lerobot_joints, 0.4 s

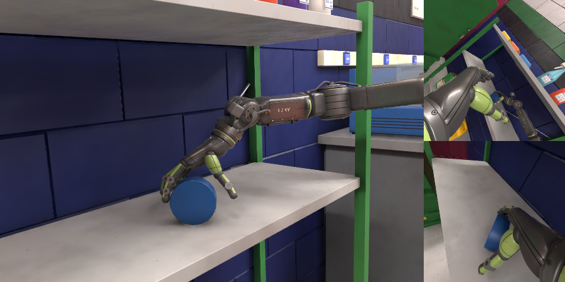R joints 77 55 -76 72 -106 49 -135, 649 -361 905, 12 35 -93, 95 -33 -1, 96, tips 15 -26 115, 21 120 115, 4 120 117, -13 121 113, -28 117 92. L joints 22 16 -4 144 49 -67 94, 403 57 1139, 16 -99 6, -99 -16 3, 96, tips 15 12 123, 21 -106 124, 4 -106 125, -13 -107 122, -28 -104 102. Torso joints 365. Camera 853 382 1151, -30 -94 -15, -95 31 -5
{"right_j1.pos": 76.9, "right_j2.pos": 55.0, "right_j3.pos": -76.1, "right_j4.pos": 71.5, "right_j5.pos": -105.5, "right_j6.pos": 49.2, "right_j7.pos": -135.2, "right_grip.pos": 100, "right_thumb_x.pos": 15.5, "right_thumb_y.pos": -26.1, "right_thumb_z.pos": 114.8, "right_index_x.pos": 20.9, "right_index_y.pos": 119.6, "right_index_z.pos": 115.5, "right_middle_x.pos": 3.9, "right_middle_y.pos": 120.4, "right_middle_z.pos": 116.5, "right_ring_x.pos": -12.7, "right_ring_y.pos": 121.0, "right_ring_z.pos": 112.8, "right_little_x.pos": -28.4, "right_little_y.pos": 117.0, "right_little_z.pos": 92.3, "left_j1.pos": 22.1, "left_j2.pos": 16.4, "left_j3.pos": -3.6, "left_j4.pos": 144.0, "left_j5.pos": 48.6, "left_j6.pos": -66.7, "left_j7.pos": 94.0, "left_grip.pos": 100, "left_thumb_x.pos": 15.0, "left_thumb_y.pos": 11.9, "left_thumb_z.pos": 123.1, "left_index_x.pos": 21.1, "left_index_y.pos": -105.6, "left_index_z.pos": 124.2, "left_middle_x.pos": 4.0, "left_middle_y.pos": -106.2, "left_middle_z.pos": 125.3, "left_ring_x.pos": -12.6, "left_ring_y.pos": -106.9, "left_ring_z.pos": 121.5, "left_little_x.pos": -28.2, "left_little_y.pos": -104.4, "left_little_z.pos": 102.2, "t1.pos": 365.3}

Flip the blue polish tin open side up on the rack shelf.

{"right_j1.pos": 68.0, "right_j2.pos": 58.1, "right_j3.pos": -68.2, "right_j4.pos": 68.4, "right_j5.pos": -85.6, "right_j6.pos": 38.5, "right_j7.pos": -146.6, "right_grip.pos": 100, "right_thumb_x.pos": 15.4, "right_thumb_y.pos": -25.5, "right_thumb_z.pos": 114.9, "right_index_x.pos": 20.9, "right_index_y.pos": 119.5, "right_index_z.pos": 115.5, "right_middle_x.pos": 3.2, "right_middle_y.pos": 120.6, "right_middle_z.pos": 116.6, "right_ring_x.pos": -12.6, "right_ring_y.pos": 121.0, "right_ring_z.pos": 112.9, "right_little_x.pos": -28.4, "right_little_y.pos": 116.9, "right_little_z.pos": 92.4, "left_j1.pos": 22.1, "left_j2.pos": 16.4, "left_j3.pos": -3.5, "left_j4.pos": 144.0, "left_j5.pos": 48.6, "left_j6.pos": -66.7, "left_j7.pos": 94.0, "left_grip.pos": 100, "left_thumb_x.pos": 15.0, "left_thumb_y.pos": 11.9, "left_thumb_z.pos": 123.1, "left_index_x.pos": 21.1, "left_index_y.pos": -105.6, "left_index_z.pos": 124.2, "left_middle_x.pos": 4.0, "left_middle_y.pos": -106.2, "left_middle_z.pos": 125.3, "left_ring_x.pos": -12.6, "left_ring_y.pos": -106.9, "left_ring_z.pos": 121.5, "left_little_x.pos": -28.2, "left_little_y.pos": -104.4, "left_little_z.pos": 102.2, "t1.pos": 365.3}
